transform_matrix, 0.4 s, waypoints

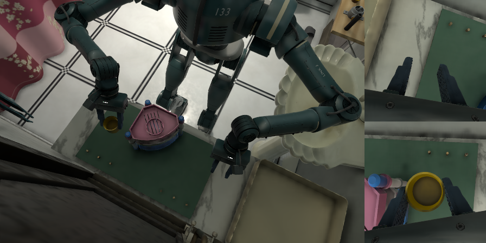R 526 -134 182, 48 15 -86, 30 -95 0, 53. L 497 272 155, 47 4 -88, 9 -100 0, 40. Base. Camera 655 178 899, -33 -13 -94, -45 89 3
right matrix: 0.826 0.297 0.480 0.526 0.255 -0.955 0.152 -0.134 0.503 -0.003 -0.864 0.182; gripper: 0.053
left matrix: 0.879 0.094 0.467 0.497 0.083 -0.996 0.044 0.272 0.469 0.000 -0.883 0.155; gripper: 0.040
base: 0.000 0.000 0.000

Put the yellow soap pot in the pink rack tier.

right matrix: 0.829 0.289 0.479 0.488 0.252 -0.957 0.142 -0.085 0.500 0.003 -0.866 0.239; gripper: 0.047
left matrix: 0.879 0.087 0.468 0.497 0.077 -0.996 0.041 0.272 0.470 0.000 -0.883 0.155
